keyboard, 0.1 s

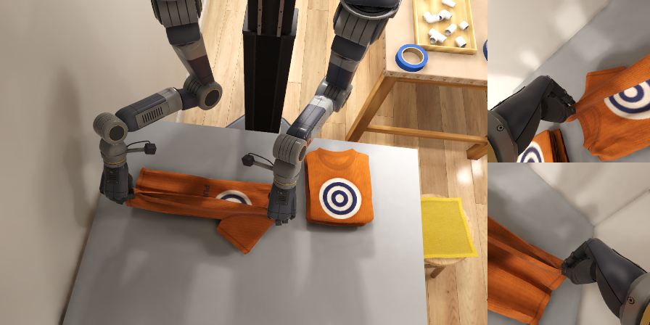R -350 1016 325, 0 100 3, -13 3 -99, 0, tips 16 40 124, 22 52 126, 3 47 125, -13 47 122, -28 49 110. L 74 1016 268, 0 100 3, 13 -3 99, 0, tips 14 -37 125, 21 -51 126, 2 -52 126, -13 -47 122, -28 -49 109. Base. Camera 1890, -1 92 39, 100 1 0

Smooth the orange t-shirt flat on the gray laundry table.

R> r6 w6 L> r6 w6
